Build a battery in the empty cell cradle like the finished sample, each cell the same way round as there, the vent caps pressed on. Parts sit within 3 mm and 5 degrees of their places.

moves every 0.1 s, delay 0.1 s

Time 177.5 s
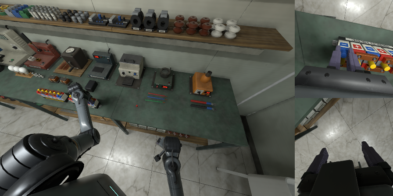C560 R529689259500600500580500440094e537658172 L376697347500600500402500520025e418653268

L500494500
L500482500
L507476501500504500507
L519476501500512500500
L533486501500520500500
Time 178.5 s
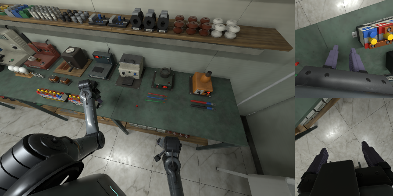C560 R529689259500600500580500440094e537658172 L401690348499600500425500567032e427655264

L550511503500530500500
L550511502500531500500
L549511502500531499500
L549511502500531499500
L549511502500530500500
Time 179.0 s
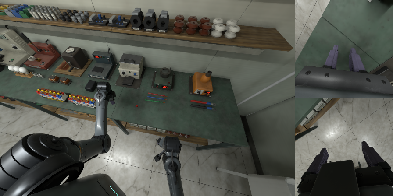C560 R529689259500600500580500440094e538658172 L428696350500600500476500597032e435656261

L550510503500530500500
L550510503500530499500
L549510503500531499500
L548511502500530499500
L547513502501529500500
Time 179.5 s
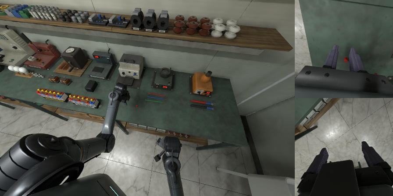C560 R529689259500600500580500440094e538658172 L456702351500600500534501594032e441655264

L539514502501524500500
L526516501500516499500
L514513500500509499500
L505506500
hold
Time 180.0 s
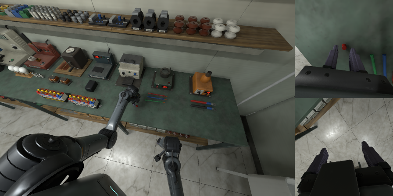C560 R529689259500600500580500440094e537658172 L474709352500600500567500574032e443654269

hold
hold
hold
L499500500
hold
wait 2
